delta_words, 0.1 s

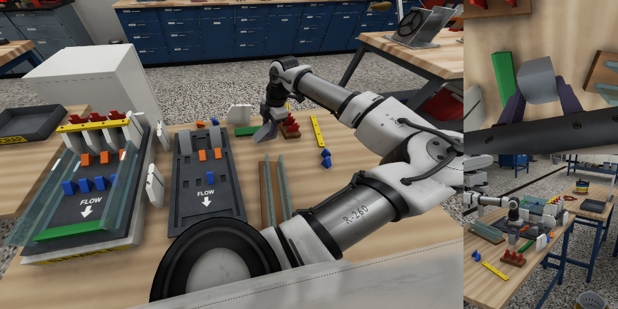R 146 420 462, 0 100 1, 33 1 -94, 44. Base. Head -10 52. Camera 509, 0 78 62, 100 0 0

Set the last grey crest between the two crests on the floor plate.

R left 15 up 44 near 1 ccw 4 close 10 B500500500
